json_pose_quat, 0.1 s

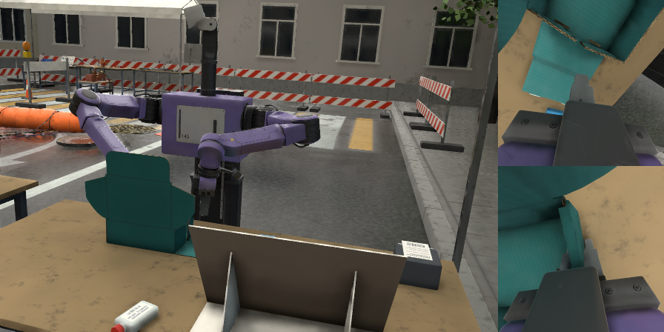R 540 -123 801, 34 1 -94, 1 -100 -1, 14. L 495 158 896, -7 -12 -99, -95 -31 11, 0. Base. Camera 1731 596 1388, -94 -23 -25, -25 97 6
{"right": {"position": [0.540, -0.123, 0.801], "rotation": [0.004, -0.985, -0.004, -0.172], "gripper": 0.014}, "left": {"position": [0.495, 0.158, 0.896], "rotation": [0.070, 0.809, -0.584, 0.005], "gripper": 0.000}, "base": [0.000, 0.000, 0.000]}

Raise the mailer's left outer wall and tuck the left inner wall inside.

{"right": {"position": [0.541, -0.123, 0.780], "rotation": [0.000, -0.982, -0.001, -0.190], "gripper": 0.012}, "left": {"position": [0.507, 0.206, 0.880], "rotation": [0.157, 0.901, -0.404, 0.004]}}
